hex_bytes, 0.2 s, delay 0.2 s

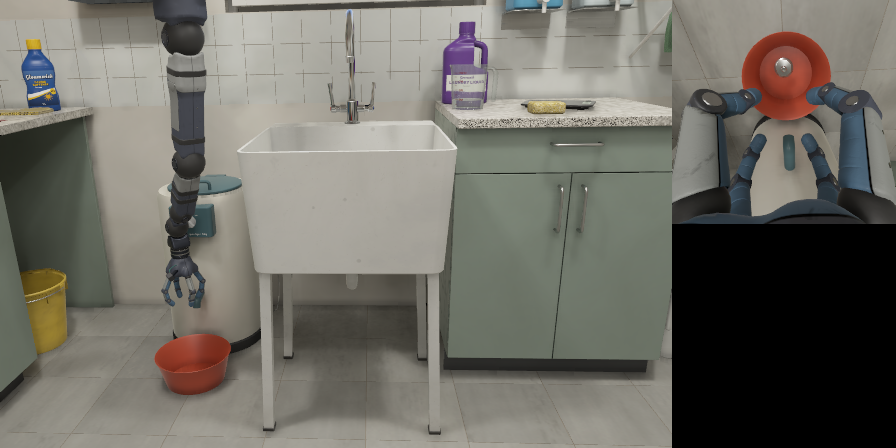R -519 772 1669, 0 100 0, -62 0 78, 73, tips 0 -45 147, 45 0 147, 0 45 147, -45 0 147. Base. Camera 1097, -1 30 95, 100 2 0

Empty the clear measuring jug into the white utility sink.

7F77F870D80080080082F800800800800800800800800800800800800800800800
